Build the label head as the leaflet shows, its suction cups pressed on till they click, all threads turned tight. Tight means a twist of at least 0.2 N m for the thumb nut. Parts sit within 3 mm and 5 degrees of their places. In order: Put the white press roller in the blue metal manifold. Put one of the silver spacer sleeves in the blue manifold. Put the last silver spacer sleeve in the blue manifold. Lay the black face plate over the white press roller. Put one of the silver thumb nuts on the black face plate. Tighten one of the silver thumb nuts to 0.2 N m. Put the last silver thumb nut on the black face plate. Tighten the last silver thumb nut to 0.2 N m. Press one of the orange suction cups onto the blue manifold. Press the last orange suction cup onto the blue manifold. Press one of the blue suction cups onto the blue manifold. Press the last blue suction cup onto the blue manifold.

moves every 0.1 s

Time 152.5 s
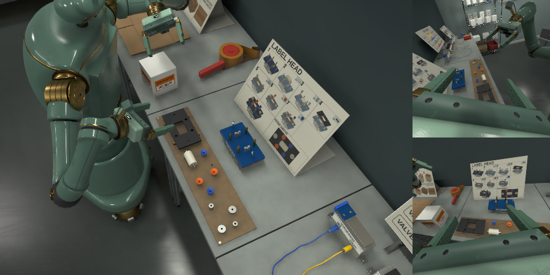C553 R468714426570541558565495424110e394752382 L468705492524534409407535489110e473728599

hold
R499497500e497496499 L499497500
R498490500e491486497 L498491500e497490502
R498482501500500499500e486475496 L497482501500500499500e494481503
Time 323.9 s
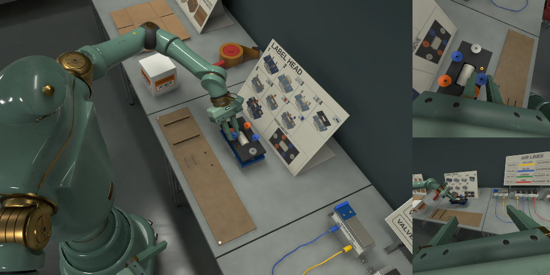C553 R492686307566541563570495429110e407713254 L526757436532582452417500445021e452704509

L504500494
L508500488
L510500485
L509501486
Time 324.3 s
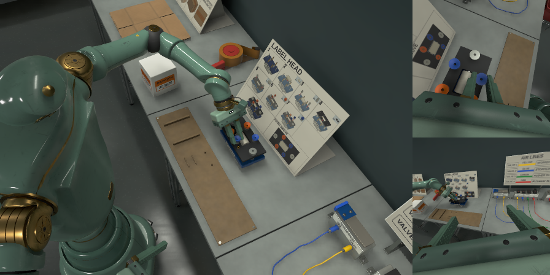C553 R492686307566541563570495429110e407713254 L529757432531582452417500445021e456704506

L506502490
L503504495
L500506499
L499506500
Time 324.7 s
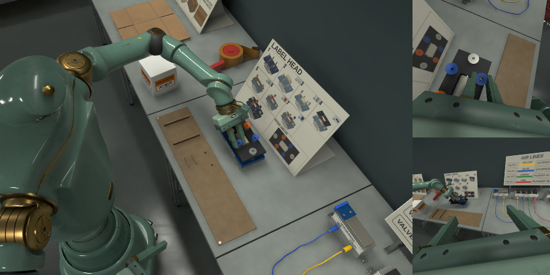C553 R492686307566541563570495429110e407713254 L530759430532582452417500445021e458706504

L499506500
L500506500
L500504500
hold
hold
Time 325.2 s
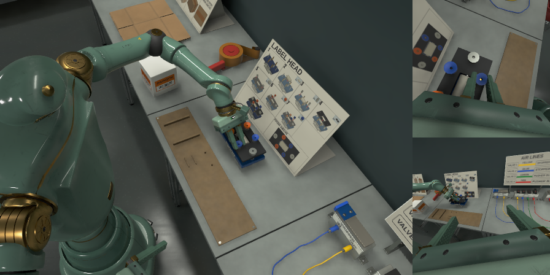C553 R491686307566541563570495429110e407713254 L530761430532582452417500445021e458707503

L500504500
L500506500
L500508500
L500510500
L500511500
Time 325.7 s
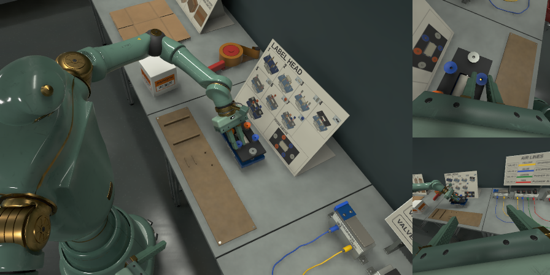C553 R491686307566541563570495429110e407713254 L530761430532581451417500445022e458707504

hold
hold
L500506500
L500503500
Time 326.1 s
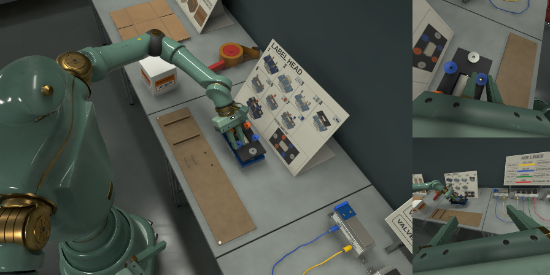C553 R491686307566541563570495429110e407713254 L530761430532581452417500445021e458707504

L500499500
L500496500
hold
hold
hold
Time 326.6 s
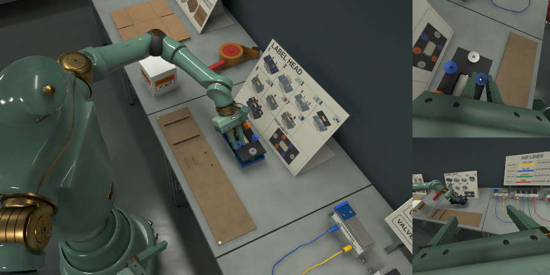C553 R492686307566541563570495429110e407713254 L530761430531582452417500445021e458707503

L500496500500500500520
hold
L498499500
hold
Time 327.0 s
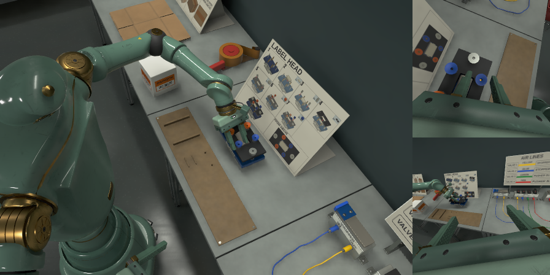C553 R492686307566541563570495429110e407713254 L530760430532582452417500445041e458706503

hold
hold
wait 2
L498491500
L495480500
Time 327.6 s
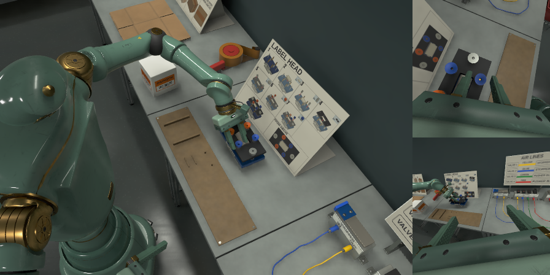C553 R492686307566541563570495429110e407713254 L530758430531582452417500445041e458706504

L485470501
L475466501
L468465500
L468467500
